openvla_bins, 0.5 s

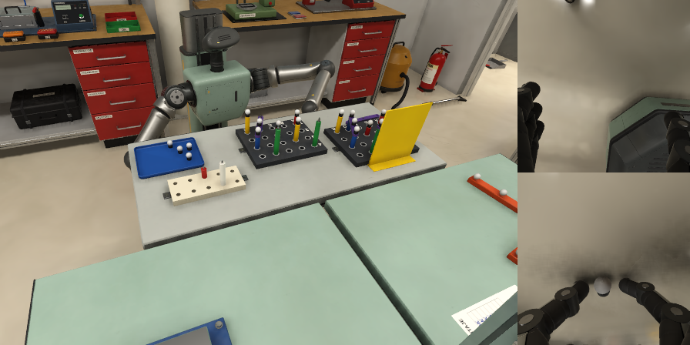R -434 412 1829, 43 79 44, 38 -60 71, 31, tips 0 -25 145, 23 103 129, 0 24 147, -23 101 131. L 233 -69 1763, -4 76 65, -87 29 -40, 126, tips 0 76 145, 23 -74 147, 0 -74 147, -23 -74 147. Base. Camera 1540, 4 -76 -65

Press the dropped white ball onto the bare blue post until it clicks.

127 128 129 122 127 129 27 128 131 128 128 128 128 128 124 128 128 128 128 128 128 128 128 128 128 255 128 128 128 128 128 128 128 128 128 128 128 128 128 128 128
